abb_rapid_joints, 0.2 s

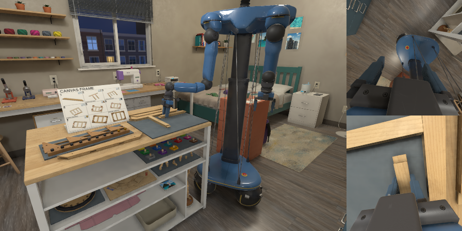R joints 46 -3 99 3 -85 -17, 356 -484 27, 18 -10 -98, -49 -87 0, 29. L joints -4 -32 138 0 -107 4, 236 205 115, 0 0 -100, 0 -100 0, 94. Torso joints 747. Base. Camera 1578 124 472, -87 -38 -31, -40 92 -1
T_ROB_R: MoveAbsJ [46.1,-2.5,98.9,3.4,-85.0,-17.0], vmax, fine, tool0;
T_ROB_R: g_MoveTo 28.9;
T_ROB_L: MoveAbsJ [-3.7,-31.7,138.3,0.0,-106.6,3.7], vmax, fine, tool0;
T_ROB_L: g_MoveTo 94.0;
Set_torso [747.3];
Set_base [0.0,0.0,0.0];

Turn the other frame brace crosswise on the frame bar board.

T_ROB_R: MoveAbsJ [45.9,-2.5,104.3,3.0,-90.1,-14.5], vmax, fine, tool0;
T_ROB_R: g_MoveTo 0.0;
T_ROB_L: MoveAbsJ [-3.6,-31.8,138.3,0.0,-106.6,3.6], vmax, fine, tool0;
Set_base [0.0,-0.1,0.0];
